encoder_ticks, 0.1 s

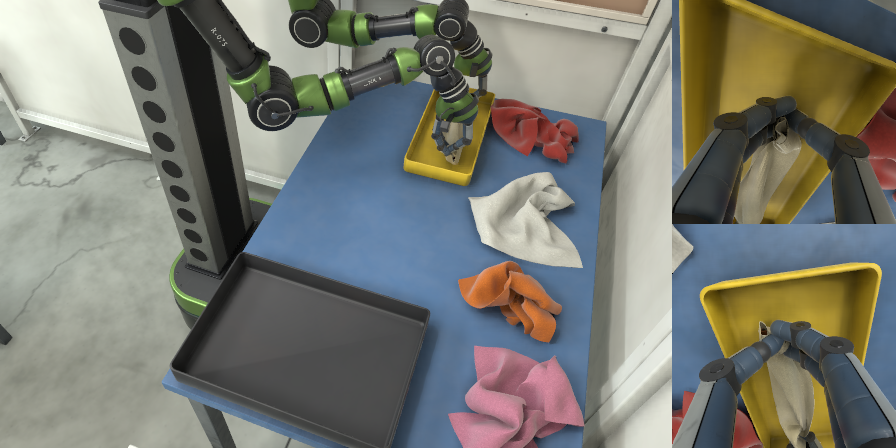R joints -34 18 87 -22 -73 -145, 557 54 63, -2 0 -100, -100 2 2, 0, tips 0 -7 145, 12 -3 145, -12 4 147. L joints 5 4 102 -7 -68 -170, 550 272 42, -2 0 -100, 97 25 -2, 0, tips 0 7 145, 12 2 146, -12 -5 147. Torso joints 638. Base. Camera 665 -932 892, -24 61 -75, 93 37 0
1662,2253,3041,1797,1215,403,0,0,-7,145,12,-3,145,-12,4,147,2101,2095,3210,1972,1279,117,0,0,7,145,12,2,146,-12,-5,147,638,0,0,2048

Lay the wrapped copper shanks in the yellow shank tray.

1663,2253,3039,1797,1220,404,0,0,15,133,12,-18,137,-12,-15,137,2102,2095,3205,1972,1284,117,0,0,-13,133,12,16,137,-12,14,137,638,0,0,2048
